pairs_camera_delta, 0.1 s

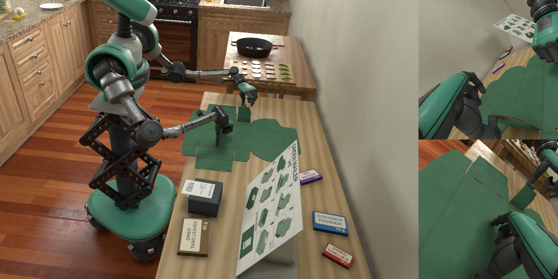R 57 -11 1634, -3 82 57, 29 -54 79, 75, tips 15 -15 121, 15 106 123, 6 44 74, -10 40 66, -22 39 60. L 208 -171 1740, 20 97 10, -40 -1 92, 30, tips 18 -17 108, 15 -80 111, 6 -44 74, -10 -40 66, -21 -39 60. Base. Camera 935, 5 -82 -57

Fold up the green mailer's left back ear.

R: position x=-1 y=+12 z=+6 rotation rx=-0.2 ry=-0.5 rz=+0.5 grip=-14 thumb thumb_x=+0 thumb_y=+8 thumb_z=+2 index index_x=+2 index_y=-14 index_z=+4 middle middle_x=+0 middle_y=+0 middle_z=+0 ring ring_x=+1 ring_y=+0 ring_z=+0 little little_x=+0 little_y=-1 little_z=+0 | L: position x=+0 y=+13 z=+5 rotation rx=-0.2 ry=-0.3 rz=+0.2 grip=+11 thumb thumb_x=-1 thumb_y=+12 thumb_z=+4 index index_x=+0 index_y=+0 index_z=+0 middle middle_x=+0 middle_y=+0 middle_z=+0 ring ring_x=+0 ring_y=+0 ring_z=+0 little little_x=+0 little_y=+0 little_z=+0 | base forward=+0 left=+0 turn_left=+0.0
